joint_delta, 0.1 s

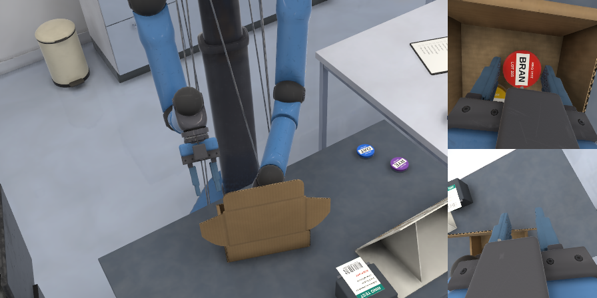R joints -10 22 120 -4 -101 4, 615 -137 344, 66 5 -75, 7 -100 0, 40. L joints -22 18 70 23 -80 -73, 506 -52 23, -2 -41 -91, -100 4 0, 66. Torso joints 724. Base. Camera 1591 -120 1412, -72 3 -69, 14 98 -11

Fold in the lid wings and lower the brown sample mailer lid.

R521488501531511472503 L499495547497462518500 B500500500
